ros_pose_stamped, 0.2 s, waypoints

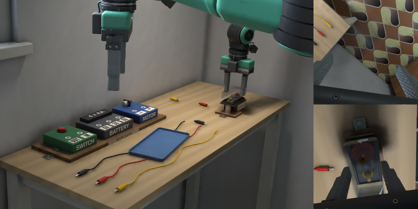R 280 -526 81, 0 -1 -100, -84 55 0, 52. L 632 284 334, 0 0 -100, 0 100 0, 110. Base. Camera 554 1164 572, 0 -95 -31, -100 -2 5
right_pose: {position: {x: 0.2795, y: -0.5259, z: 0.0806}, orientation: {x: 0.474, y: -0.880, z: 0.002, w: 0.002}}
right_gripper: {position: 0.0520}
left_pose: {position: {x: 0.6323, y: 0.2841, z: 0.3343}, orientation: {x: 0.000, y: -1.000, z: 0.000, w: 0.001}}
left_gripper: {position: 0.1100}
base: {forward: 0.0000, left: 0.0000, turn_left: 0.000}

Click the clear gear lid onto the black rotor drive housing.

right_pose: {position: {x: 0.2794, y: -0.5258, z: 0.0723}, orientation: {x: 0.474, y: -0.880, z: 0.002, w: 0.002}}
right_gripper: {position: 0.0420}
left_pose: {position: {x: 0.6323, y: 0.2845, z: 0.3340}, orientation: {x: 0.000, y: -1.000, z: 0.000, w: 0.000}}
base: {forward: -0.0003, left: 0.0008, turn_left: 0.000}
